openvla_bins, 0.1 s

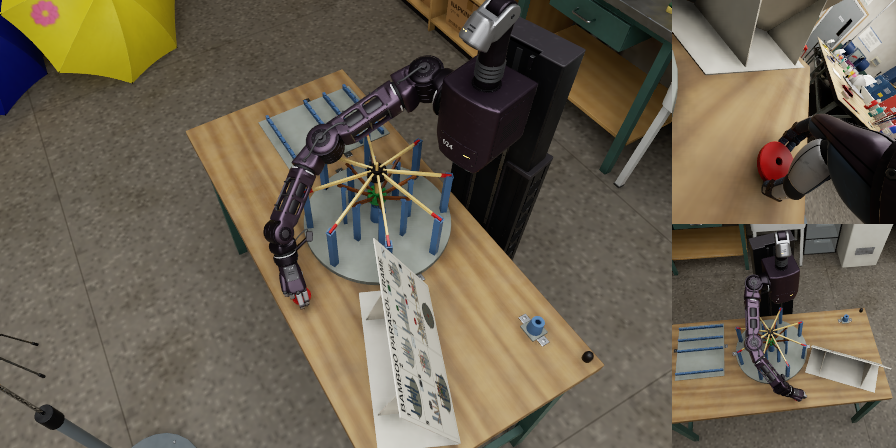R -97 194 1481, 5 59 81, 31 76 -57, 48, tips 13 9 105, 20 70 106, 5 69 105, -8 34 49, -18 33 44. Base. Camera 1310, -6 -58 -81

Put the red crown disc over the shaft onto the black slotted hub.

129 117 117 128 126 126 106 128 128 128 128 128 128 128 128 128 128 128 128 128 128 128 128 128 128
